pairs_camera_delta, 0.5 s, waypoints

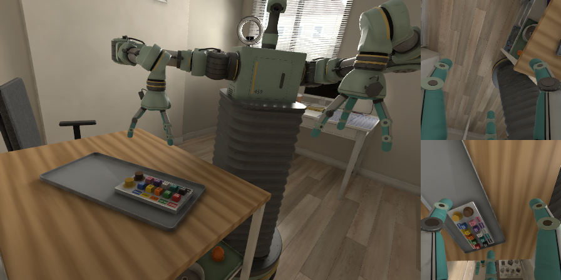R -186 -21 754, -10 93 36, 96 -1 29, 142, tips 0 -82 146, 71 41 147, -71 41 147. L 331 -16 537, -10 93 36, -98 -3 -17, 142, tips 0 82 147, 71 -41 147, -71 -41 147. Base. Camera 419, 10 -93 -35

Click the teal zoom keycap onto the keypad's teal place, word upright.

done
